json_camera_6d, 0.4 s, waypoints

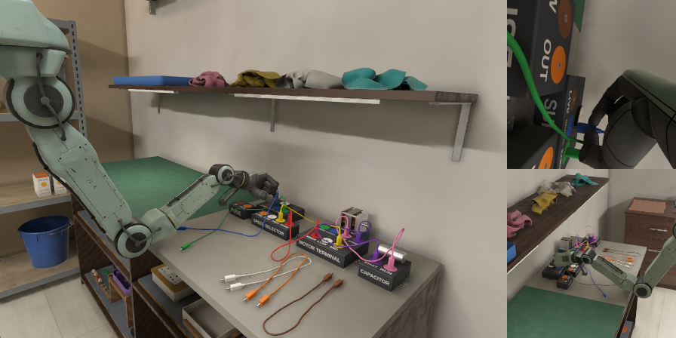R 96 118 1163, 83 55 4, 19 -34 92, 0, tips 22 41 129, 24 67 132, 8 55 75, -14 51 67. Base. Camera 468, 3 -97 -25
{"arm": {"position": [0.096, 0.118, 1.163], "rotation": [-0.520, 0.761, 0.388, 0.185, -0.343, 0.921], "gripper": 0.000, "thumb": [0.022, 0.041, 0.129], "index": [0.024, 0.067, 0.132], "middle": [0.008, 0.055, 0.075], "ring": [-0.014, 0.051, 0.067]}, "base": [0.000, 0.000, 0.000]}

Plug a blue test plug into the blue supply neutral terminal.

{"arm": {"position": [0.096, 0.120, 1.163], "rotation": [-0.522, 0.760, 0.387, 0.185, -0.342, 0.921], "gripper": 0.000, "thumb": [0.024, 0.059, 0.121], "index": [0.028, 0.050, 0.122], "middle": [0.008, 0.054, 0.076], "ring": [-0.014, 0.051, 0.068]}, "base": [0.000, 0.000, 0.000]}
